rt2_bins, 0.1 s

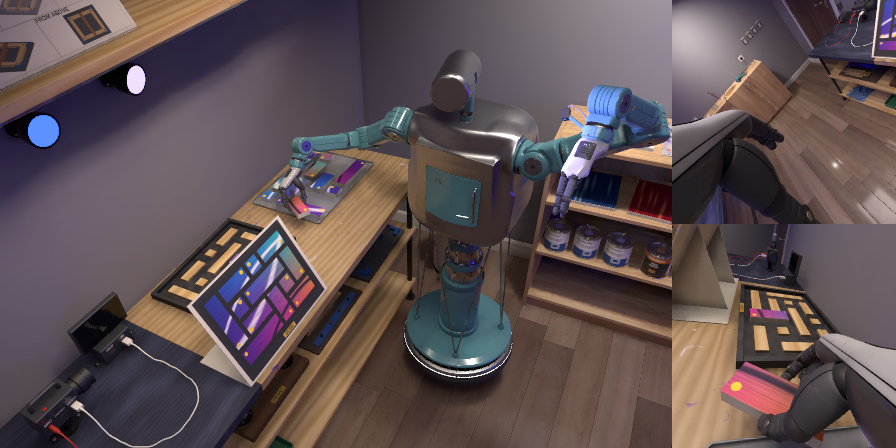R 334 -535 85, 16 42 -89, 92 -38 -2, 28, tips 15 17 124, 15 76 125, 6 43 66. L 386 416 511, 0 0 -100, -100 0 0, 96, tips 15 12 123, 21 -106 124, 4 -106 125. Base. Camera 1445 651 1271, -58 -52 -63, -61 79 -9

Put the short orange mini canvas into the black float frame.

0 147 131 128 128 128 102 219 128 128 128 128 128 128 128 128 128 128 128 128 128 128 128 0 128 128 128 128 128 128 128 128 128 128 128 128
